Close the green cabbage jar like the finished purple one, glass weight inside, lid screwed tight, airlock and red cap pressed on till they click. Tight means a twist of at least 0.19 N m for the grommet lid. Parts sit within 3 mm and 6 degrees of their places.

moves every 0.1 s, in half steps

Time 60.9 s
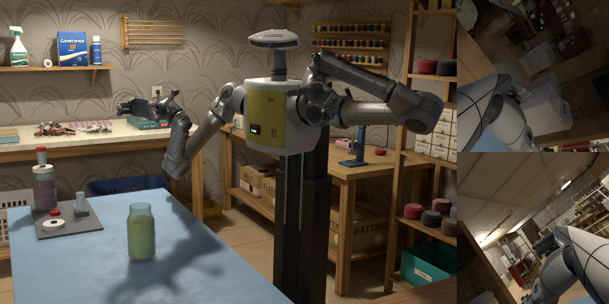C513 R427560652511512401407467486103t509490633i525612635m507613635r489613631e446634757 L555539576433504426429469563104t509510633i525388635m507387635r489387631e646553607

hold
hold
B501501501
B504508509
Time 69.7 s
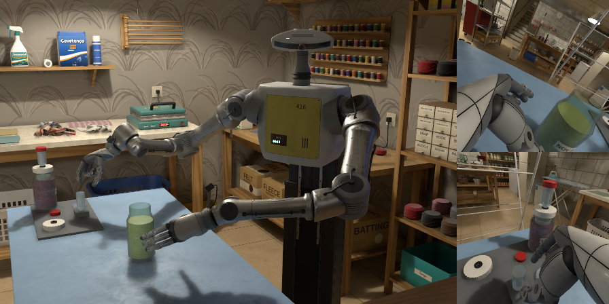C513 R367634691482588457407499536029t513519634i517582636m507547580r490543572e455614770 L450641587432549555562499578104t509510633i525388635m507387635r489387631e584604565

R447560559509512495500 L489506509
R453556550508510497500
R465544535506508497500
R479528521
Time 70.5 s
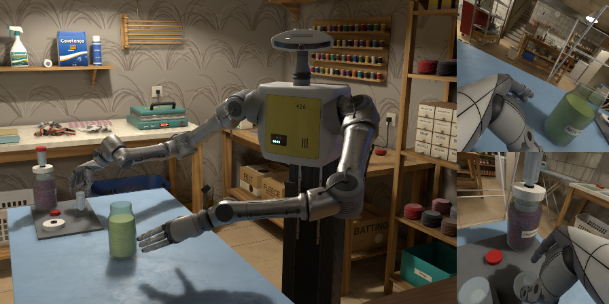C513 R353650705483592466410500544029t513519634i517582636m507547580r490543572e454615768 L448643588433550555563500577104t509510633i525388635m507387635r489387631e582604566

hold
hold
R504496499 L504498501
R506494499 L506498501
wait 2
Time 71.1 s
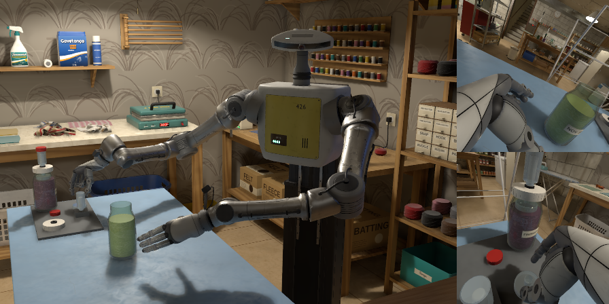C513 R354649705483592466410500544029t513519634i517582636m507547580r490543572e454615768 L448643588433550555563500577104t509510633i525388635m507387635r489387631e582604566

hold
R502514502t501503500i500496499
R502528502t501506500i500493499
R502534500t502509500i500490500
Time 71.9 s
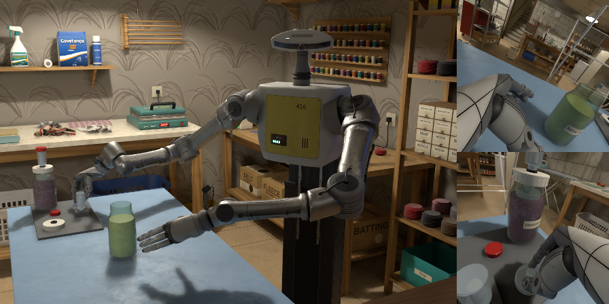C513 R354657705483592466410500544006t516535634i517567636m507547580r490543572e455618767 L448643588433550555563500577104t509510633i525388635m507387635r489387631e582604566

Rt500502500i500496500
Ri500497499
Rt500505498i501492497m500500498r500501498
R502494502t501512496i502488496m500500496r500500497 L500498502
R507478509500496500500t501513496i502488496r500500497e496480516 L485494504
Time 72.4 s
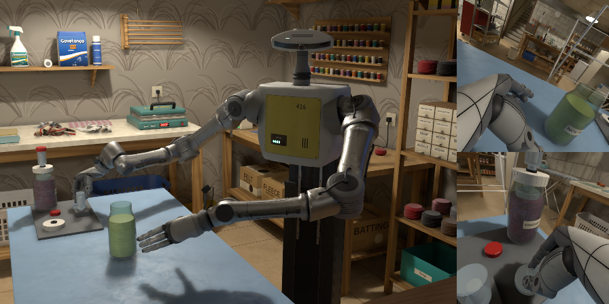C513 R354656705484592466410500544004t516536634i517564635m507547577r490543569e456618767 L447643588433550555563500577104t509510633i525388635m507387635r489387631e582604566

R516458514500490500500t501514496i502488496m500500497r500500497 L468492510
R537442511500482502500t501513496m500500497r500500497 L454496514
R559438500500476500500t501513496m500500497r500500497 L445502515500498500500
R576446476500474500500t501513496m500500497r500500497 L452502513
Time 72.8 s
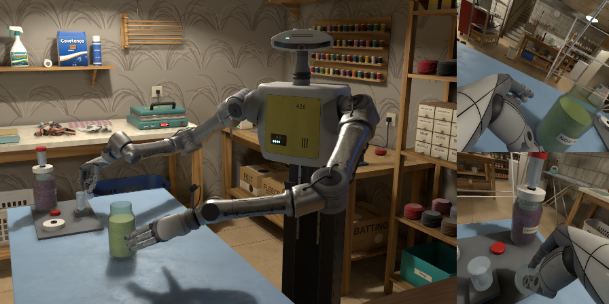C513 R363645706488592464405500531003t516536634i517564635m507548574r490543566e458612776 L437643591433550555563500577104t509510633i525388635m507387635r489387631e572601569

R585458453500474500500t501513496m500500497r500500497 L466502511
R589470442500478500500t501513496m500500497r500501497e510490516 L483500504
R588472435498480498500t501513496m500500497r500501497e503492508 L496498501
R588474435498480498500t501513496m500500497e498496502
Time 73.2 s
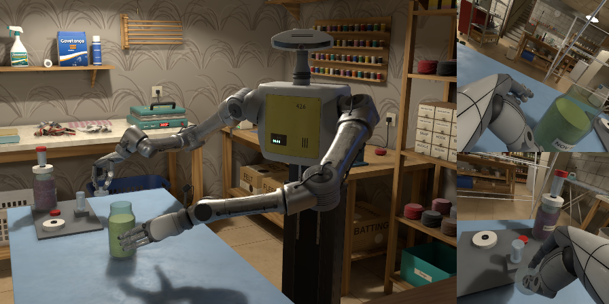C513 R381639694493592462401499516003t516536634i517564635m507548570r490545562e461609781 L433644592433550555563500578104t509510633i525388635m507387635r489387631e567600572

R586476433500480498500t501513496m500501497r499501498e491500493
R581474428500480498500t501513496e484500486
R575472424498480498500t501513496r500502499e475500476
R570470421498482500500t501513496e466500467
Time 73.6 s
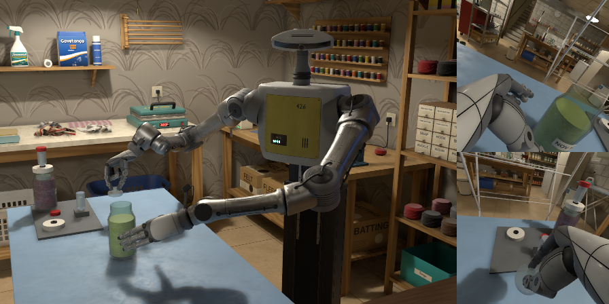C513 R397634679499592462400500503004t516536634i517564635m507549568r489546560e459610779 L433644592433550555563500578104t509510633i525388635m507387635r489387631e567601572

R564464416500482500500t501513496r500501500
R557460411500482498500t501513496
R549458408500482498500t501513496
R539454407498484500500t501513496
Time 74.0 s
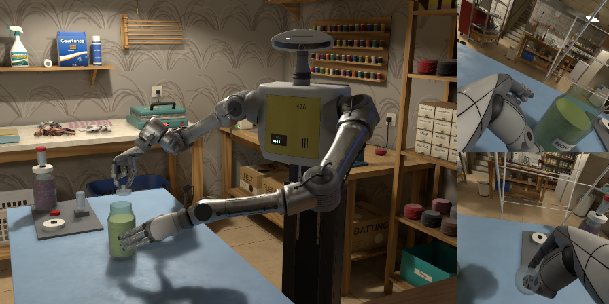C513 R408627660503593462400499490004t516536634i517564635m507549568r489547560e449609768 L433644592433550555563500578104t509510633i525388635m507387635r489387631e567601572

R533452406498484500500t501513496
R525450405500486500500t501513496
R517448403500486500500t501513496
R513448403498486500500t501513496
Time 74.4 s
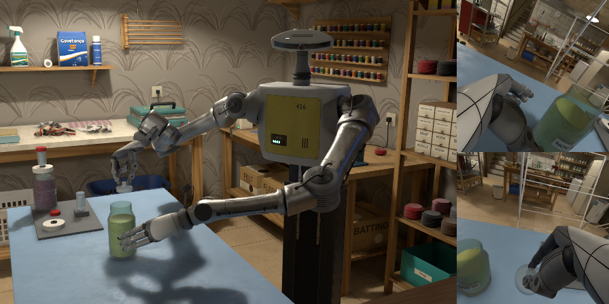C513 R413617640507593463402499480004t516536634i517564635m507549568r489547560e436607748 L433644592433550555563500578104t509510633i525388635m507387635r489387631e567601572

R512450403498488498500t501513496e457482399
R512454401498488500500t501513496e464482396
R512462399498488500500t501513496
R514476401498488500500t501513496
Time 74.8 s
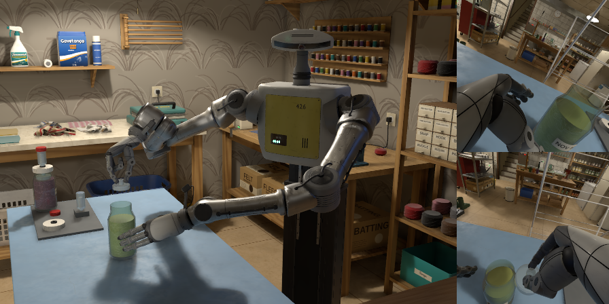C513 R415610621510593464404500473004t516536634i517564635m507549568r489547560e429604726 L433644592433550555563500578104t509510633i525388635m507387635r489387631e567601572

R515488407498490500500t501513496
R514504431498494502500t501513496
R510512457498496502500t501513496
R507510481t501513496
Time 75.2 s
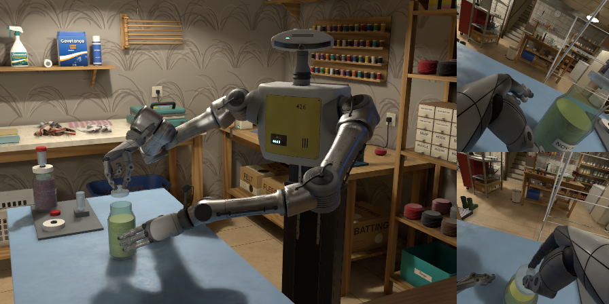C513 R417610606512593464405500468004t516536634i517564635m507549568r489547560e428604712 L433644592433550555563500578104t509510633i525388635m507387635r489387631e567601572

Rt501513496
Rt501513496
Rt501513496
R502500500t501513496
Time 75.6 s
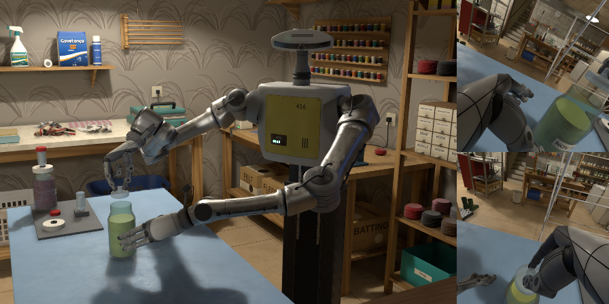C513 R417611605512592464405500468004t516536634i517564635m507549568r489547560e429605711 L433644592433550555563500578104t509510633i525388635m507387635r489387631e567601572

R504514499t501513496
R506528499t501513496
R504534501t501513496
R504534501t501513496
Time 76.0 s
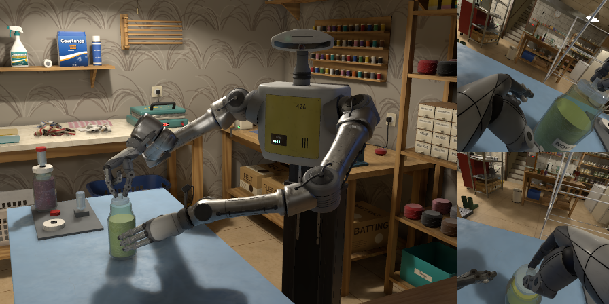C513 R417617605512592464405500468004t516536634i517564635m507549568r489547560e430608712 L433644592433550555563500578104t509510633i525388635m507387635r489387631e567601572

R504534501t501513496
R504530501t501513496
R502530502t501513496
R502526502t501513496e505508507
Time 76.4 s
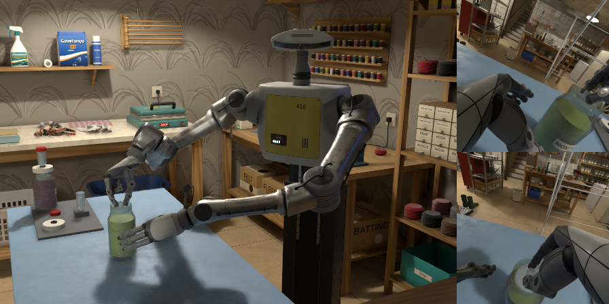C513 R417624605512592464405500468004t516536634i517564635m507549568r489547560e432612714 L433644592433550555563500578104t509510633i525388635m507387635r489387631e567601572

R504516503t501513496
Rt501513496
Rt501513496
Rt501513496
Rt501510497i502491497
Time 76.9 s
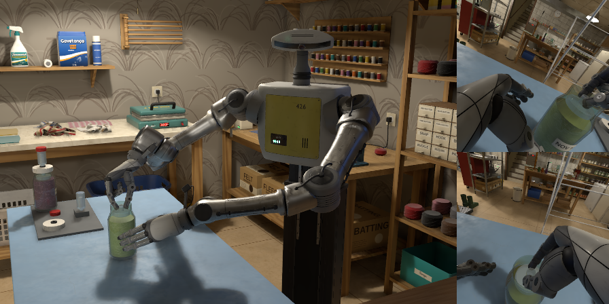C513 R418626605512592464405500468004t516536634i517564635m507549568r489547560e433612715 L433644592433550555563500578104t509510633i525388635m507387635r489387631e567601572

Rt500503499i500497499
R502498500t500499500i499500500
Ri499500500
R502494500i500501500
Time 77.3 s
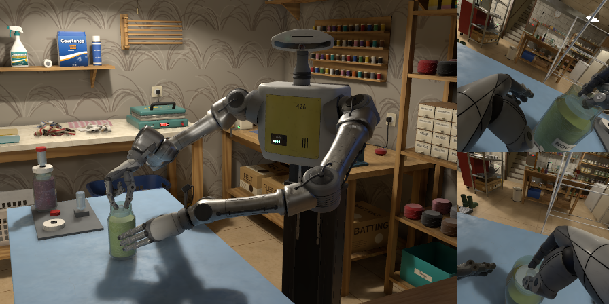C513 R418626605512592464405500468006t516535634i517566635m507549568r489547560e433612715 L433644592433550555563500578104t509510633i525388635m507387635r489387631e567601572

R502476500t500499500
R499458504500498500500
R481454518500490500500i500501500m500500502r500499502
R457464534500478502500t500499500i500502500m500499505r500499505
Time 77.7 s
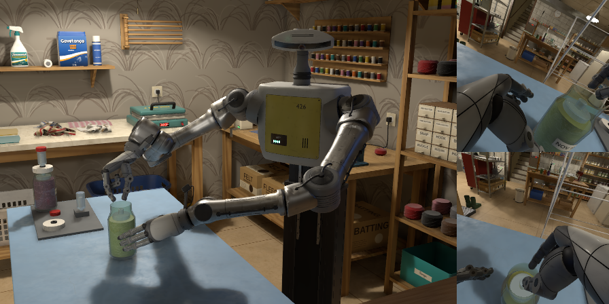C513 R414618607514592464407499463007t516534634i517567635m507549569r489546561e431608716 L433644592433550555563500578104t509510633i525388635m507387635r489387631e567601572

R435480549500470500500t500499500m500497506r500499506
R419492557500466500500m500500505r500499506 L499498504
R415500559500466500500t500499500m500500505r500499505 L488500512
R413504561500466502500m500501504r500498504 L477502523
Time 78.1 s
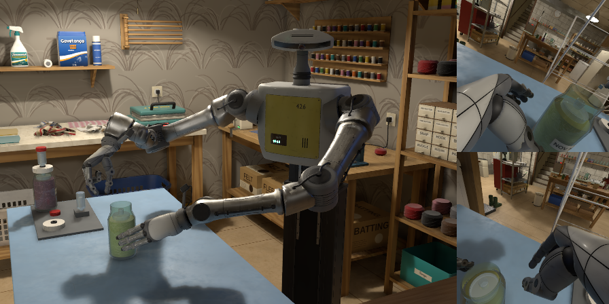C513 R400617617521593469417500444008t516533634i517568635m507547575r489545568e428599731 L432644593433550555563500578104t509510633i525388635m507387635r489387631e566601573

R415512559501466504500m499501503 L472504528
R417522559503466506500m499500502r500499502 L474504527
R422530556505466509500m500500502 L476502525500498502500
R424538552507466511500i499500500m500500502 L476502525
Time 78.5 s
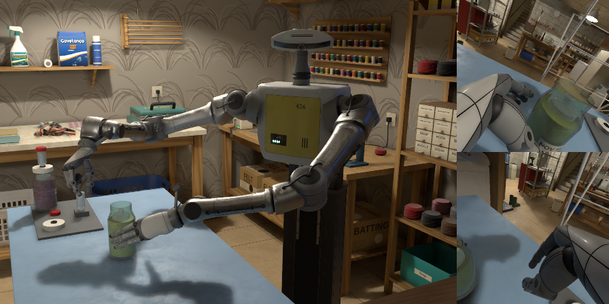C513 R380624631525594478437498422009t516533634i517568635m507547579r489543571e426591739 L425645599432550554563500578104t509510633i525388635m507387635r489387631e559603578

R431546549508468515500m500500502 L477502523
R437552548508470517500 L477500523
R441558546509470519500 L477500523
R443562545511470520500 L481502520
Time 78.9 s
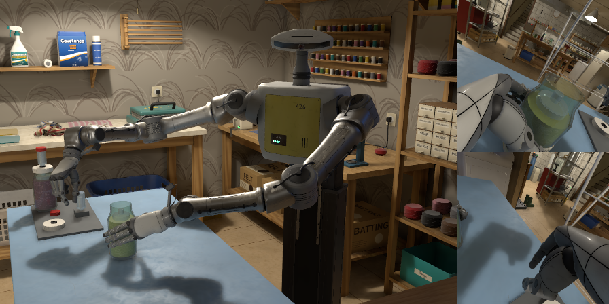C513 R365636641517598489457497410009t516533634i516569635m507547580r489543572e425590736 L419646603432549554563500578104t509510633i525388635m507387635r489387631e554603583

R444564543511470520500 L490500513
R442562542509472519500
R442556542509474519500 L504496503
R446550541510478518500
